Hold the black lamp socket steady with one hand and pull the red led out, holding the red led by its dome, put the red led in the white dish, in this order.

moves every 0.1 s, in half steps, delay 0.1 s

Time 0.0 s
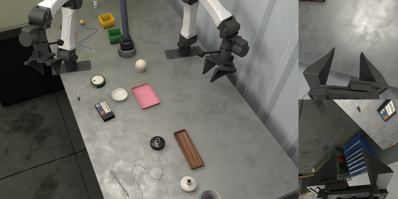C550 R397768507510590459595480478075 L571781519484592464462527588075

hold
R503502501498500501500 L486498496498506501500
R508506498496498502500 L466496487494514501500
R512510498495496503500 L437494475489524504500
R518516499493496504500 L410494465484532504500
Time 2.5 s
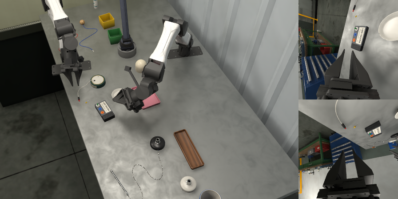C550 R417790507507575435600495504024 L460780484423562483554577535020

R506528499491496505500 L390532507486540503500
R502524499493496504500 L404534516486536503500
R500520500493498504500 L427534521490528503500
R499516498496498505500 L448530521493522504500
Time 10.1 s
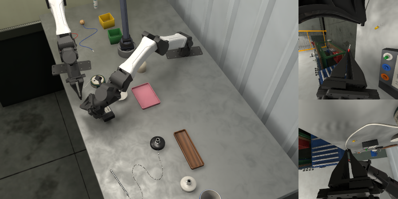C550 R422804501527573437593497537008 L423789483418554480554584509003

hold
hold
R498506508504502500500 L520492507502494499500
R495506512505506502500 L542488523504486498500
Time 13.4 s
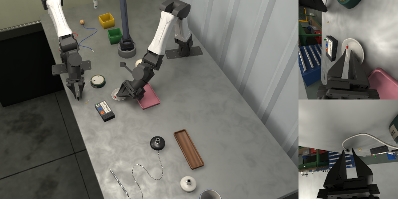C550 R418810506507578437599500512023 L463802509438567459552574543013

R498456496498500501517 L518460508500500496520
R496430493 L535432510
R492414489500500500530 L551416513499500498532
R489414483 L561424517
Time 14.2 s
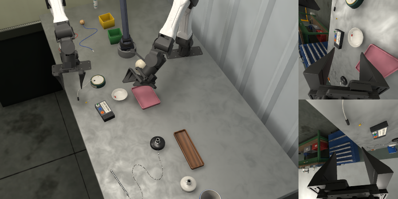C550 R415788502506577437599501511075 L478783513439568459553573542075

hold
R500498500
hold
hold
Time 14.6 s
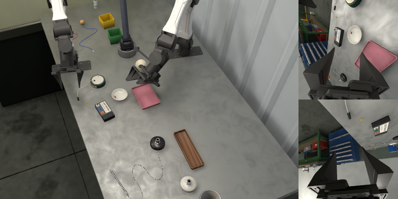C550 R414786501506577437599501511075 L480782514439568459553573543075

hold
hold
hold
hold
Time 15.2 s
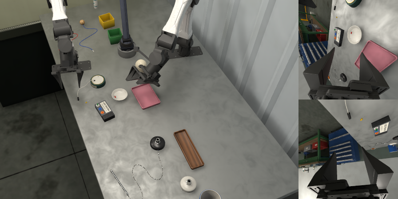C550 R414786501506577436599501511075 L480782514439568459553573543075

done
